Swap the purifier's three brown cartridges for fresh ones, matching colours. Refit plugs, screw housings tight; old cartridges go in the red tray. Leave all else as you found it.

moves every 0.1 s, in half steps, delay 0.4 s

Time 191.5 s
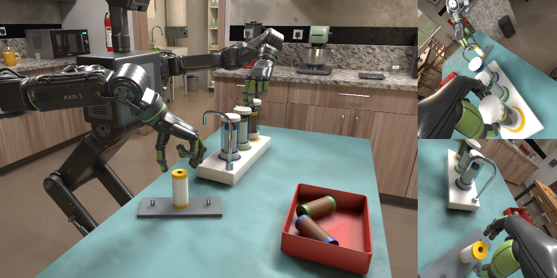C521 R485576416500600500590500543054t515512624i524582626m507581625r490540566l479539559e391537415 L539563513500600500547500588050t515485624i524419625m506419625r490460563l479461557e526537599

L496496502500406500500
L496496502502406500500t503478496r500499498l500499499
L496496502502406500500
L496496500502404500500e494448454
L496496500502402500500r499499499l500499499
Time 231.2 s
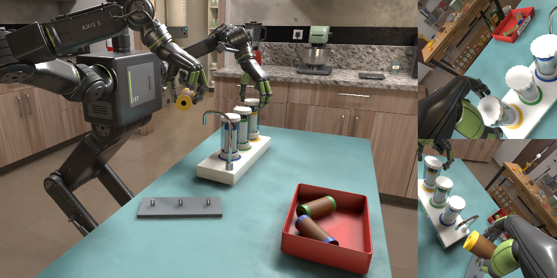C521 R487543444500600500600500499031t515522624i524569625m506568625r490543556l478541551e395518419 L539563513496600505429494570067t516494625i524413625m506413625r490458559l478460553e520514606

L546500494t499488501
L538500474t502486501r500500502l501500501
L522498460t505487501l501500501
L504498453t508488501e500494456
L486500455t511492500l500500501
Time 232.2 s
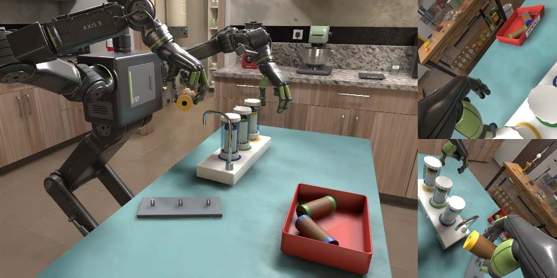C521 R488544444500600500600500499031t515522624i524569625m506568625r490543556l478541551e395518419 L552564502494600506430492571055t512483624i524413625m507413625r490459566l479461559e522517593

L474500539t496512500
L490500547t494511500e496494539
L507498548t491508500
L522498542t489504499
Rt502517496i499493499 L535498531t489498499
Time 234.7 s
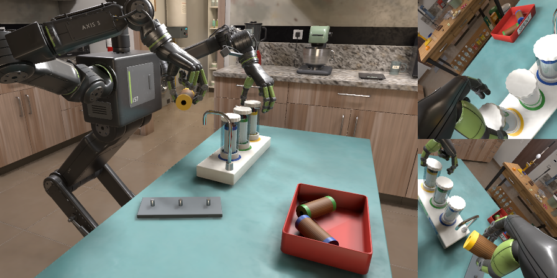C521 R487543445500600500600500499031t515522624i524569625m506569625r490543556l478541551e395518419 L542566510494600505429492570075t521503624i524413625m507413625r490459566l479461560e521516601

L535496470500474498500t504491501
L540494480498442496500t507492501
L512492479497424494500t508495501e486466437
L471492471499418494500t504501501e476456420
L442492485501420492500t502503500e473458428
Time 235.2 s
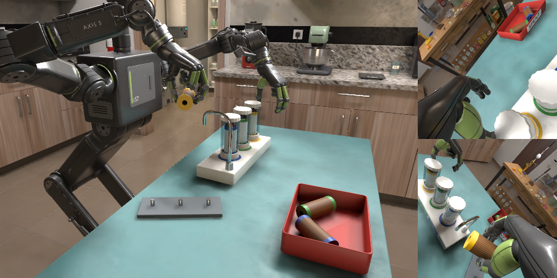C521 R488543445500600500600500499031t515522624i524569625m506569625r490543556l478541551e395518419 L553566508494600506427492568068t507495623i524413625m507413625r490459566l479461560e522518599

L433494514501422492500t501504500e473464450
L434494547501420494500t500502500e477468472
L440494568502422496500e481472488
L461494554502448496500
L484498524502480500500
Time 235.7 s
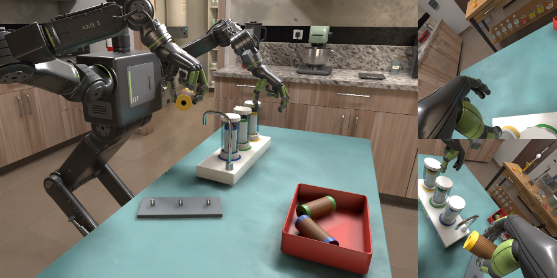C521 R487543444500600500600500499031t515522624i524569625m506569625r490543556l478541551e394518419 L548565503497600501400497505064t515492624i524413625m507413625r490459566l479461560e517510582

hold
hold
L498498500500500500500t500497500i500503500m500504500
L498498500t500495500i500505500m500505500
L498498500m500505500
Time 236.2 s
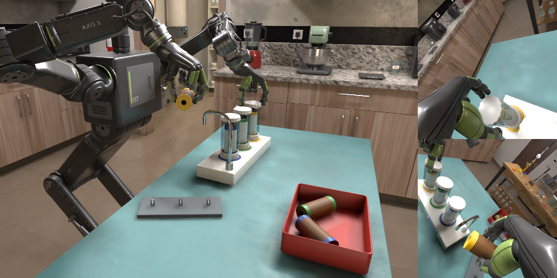C521 R487543445500600500600500499031t515522624i524569625m506569625r490543556l478541551e395518419 L539564513500600500409500459066t515494625i524413625m507413625r490459566l479461560e513504579

Lt500496500i500505500m500505500
Rt502516496 Lt500496500i500505500m499500500
Lt500496500i500501500
Lt500496500i500499500m500499500
Lt500495500i500503500m500503500
Lt501483497i499511499m500510498r500500497l500500498
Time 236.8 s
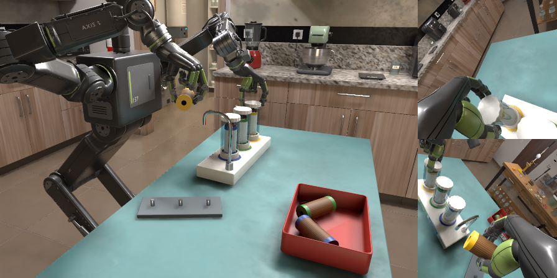C521 R487543444500600500600500499031t515522624i524569625m506569625r490543556l478541551e395518419 L539564512500600500409500459057t515489625i524417625m507417625r490459566l479461560e513504579

L498500502500504500500t502471493i498518497m500516496l501500497
L498498504500522500500t503468492i498519497m500518496r500500497
L498498504498542500500t503467491i498521497m500519496r500500497l501499497
L498498504498558500500r500500497
L498498504498564500500r500500497l500500498e512508559
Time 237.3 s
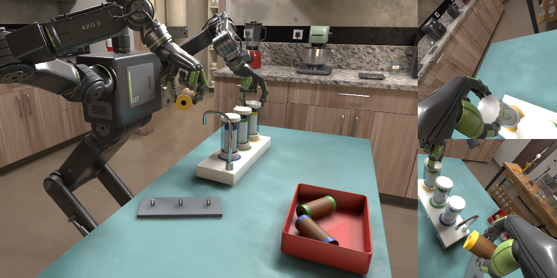C521 R487543444500600500600500499031t515522624i524569625m506568625r490543556l478541551e395518419 L539564512500600500408500460051t515484624i524419625m506418625r490459565l478461559e513504579

L498498504500564500500r500500497l500500498
L498498504500560500500
L498498502498552500500t501466490m500517495r500499497l500499498
L498498504498544500500e506516540
L498498504500540500500
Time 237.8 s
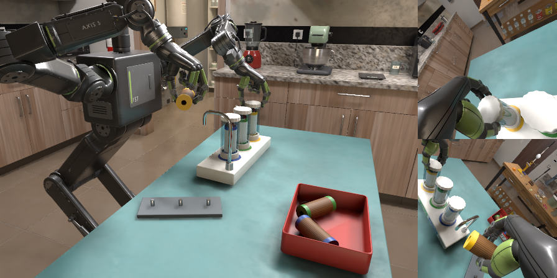C521 R487543444500600500600500499031t515522624i524569625m506568625r490543556l478541551e395518419 L538564513500600500400500505049t516484625i524420626m506420625r490459560l479460555e516505590

L500498504500538500500i498519496r500499498l500499498
L500498504498536500500
L500498504498536500500
L500498504500536500500e502514522
L498498502500536500500
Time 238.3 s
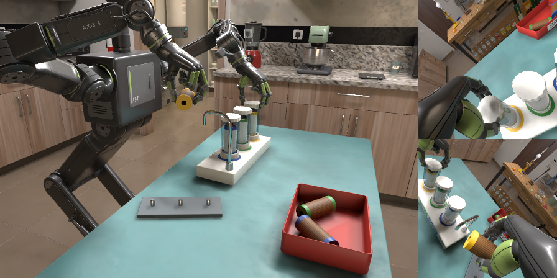C521 R487543444500600500600500499031t515522624i524569625m506568625r490543556l478541551e395518419 L538564513500600500413500548049t516484624i524420626m506420625r490459557l478459552e518509602

L498498502498538500500
L498496502498538500500t497466490m501516496r500499500
L498496502500538500500
L498496502500538500500
L498496502498540500500t495466490e505518508
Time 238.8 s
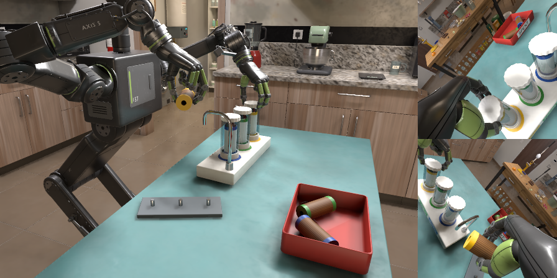C521 R487543444500600500600500499031t515522624i524569625m506568625r490543556l478541551e395518419 L539565513500600500433500575049t518484624i523420625m505420625r490458556l478458551e519514608

L498496502498538500500
L496496500498530500500t489466490i500520496
L496496502500522500500t486466490
L500498504500496500500
L500498504t484466490i500519497
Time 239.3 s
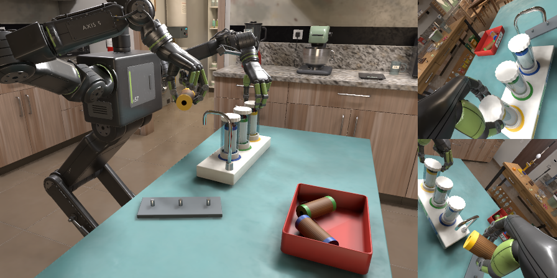C521 R487543444500600500600500499031t515522624i524569625m506568625r490543556l478541551e395518419 L539565513500600500462500593049t524484624i522420625m505421625r490457556l478458551e520520612

hold
L502498504t485466489i500518497
hold
R500498500 Lt492474494i499513498m501511497
R501504486500504498500 Lt495491499i499504500m501504500
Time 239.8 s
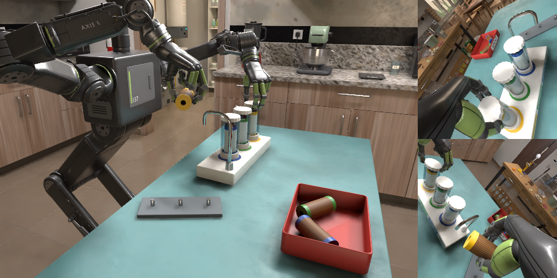C521 R487543444500600500600500499031t515522624i524569625m506568625r490543556l478541551e394518419 L539565513500600500465500594048t522484624i524421625m505421625r490457556l478458551e521521612

R499512468498510498500 L502496504t500501500i499499500m500499500
R499524446498518496500 Lt499503500i499497500m500497500
R501532426498524496500 Lt499504500i500495500m500495500
R502538411498526496500 L500496504t495515500i500485500m501486500r500502504l500501504
R501538407495526494500 L498496502t494514499i500488500m501491500r500501504l500501503
